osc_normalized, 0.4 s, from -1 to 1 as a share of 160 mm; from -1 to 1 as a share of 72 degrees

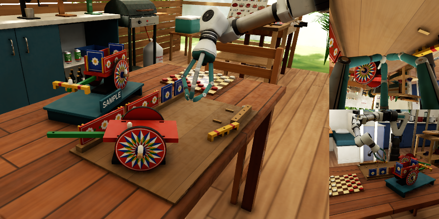R 516 -333 95, -16 64 -75, -98 0 22, 12, tips 0 -12 199, 10 6 199, -11 7 199. Base. Camera 80 358 410, 57 -72 -41, -78 -63 2

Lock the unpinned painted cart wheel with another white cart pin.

[0.020, 0.225, 0.053, 0.029, 0.328, -0.290, 1.00, 0.000, 0.000, 0.000, 0.000, 0.000, 0.000, 0.000, 0.000, 0.000, 0.000, 0.000, 0.000]
